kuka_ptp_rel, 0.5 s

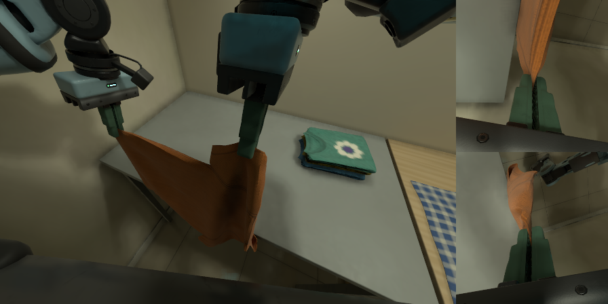R joints 145 16 -77 100 131 -98 21, 348 -4 1112, -23 8 -97, -92 31 24, 3. L joints 148 49 -101 105 112 -110 -53, 448 289 1028, -19 19 -96, -92 31 24, 3. Torso joints 357. Base. Head 6 49. Camera 209 8 1255, 66 7 -75, 10 -99 0

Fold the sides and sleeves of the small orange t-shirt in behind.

R: PTP_REL {A1 -1.50, A2 1.07, A3 -2.08, A4 -2.70, A5 -6.12, A6 -2.14, A7 -5.29}
R: GRIP(5.3)
L: PTP_REL {A1 -2.71, A2 -3.48, A3 -0.17, A4 -5.70, A5 -4.49, A6 4.58, A7 -2.67}
L: GRIP(5.7)
SET_torso({t1 0.8})
